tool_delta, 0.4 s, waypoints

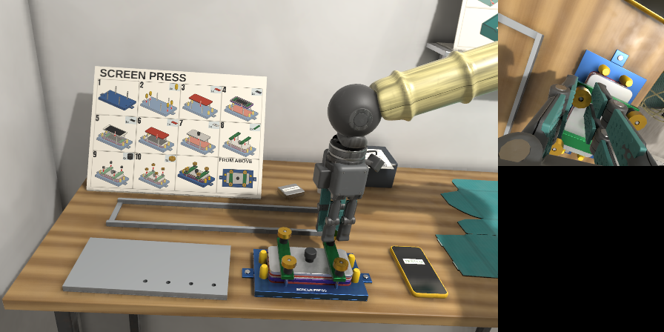R 188 447 642, 1 100 0, 17 0 -99, 21. Base. Camera 533, 3 46 89, 100 -7 0

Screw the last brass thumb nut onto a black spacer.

R499502502500500510494 B500500500
